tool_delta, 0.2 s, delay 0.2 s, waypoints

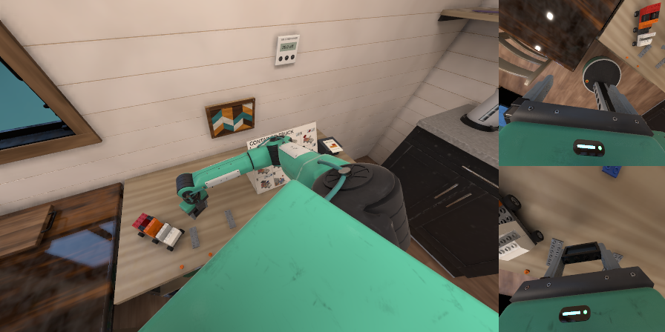R -228 714 351, 0 100 1, 58 -1 81, 63. L -501 296 -111, 0 100 0, 70 0 72, 110. Base. Head -46 49. Camera 797, 0 75 66, 100 0 0

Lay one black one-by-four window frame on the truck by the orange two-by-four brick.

R554411455500500483487 L500500500
